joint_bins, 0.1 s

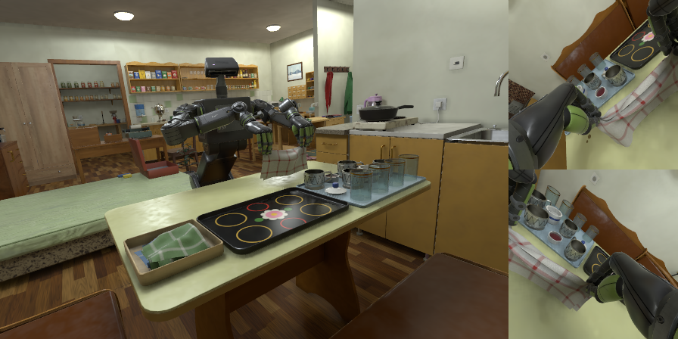R joints 76 30 -72 110 37 -82 63, 538 -43 139, 21 3 -98, 95 21 22, 0, tips 15 38 125, 20 51 126, 4 50 126, -12 48 122, -28 49 110. L joints 54 38 -44 120 32 -92 49, 520 157 139, 21 -1 -98, -98 7 -21, 0, tips 12 -37 124, 21 -47 124, 4 -50 125, -13 -47 122, -28 -49 109. Torso joints 289. Base. Camera 1462 -619 328, -85 47 -23, 50 87 -7

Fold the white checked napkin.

126 137 131 128 132 134 121 0 128 128 128 128 128 128 128 128 128 128 128 128 128 128 128 131 117 123 121 121 126 130 0 128 128 128 128 128 128 128 128 128 128 128 128 128 128 128 128 128 128 128
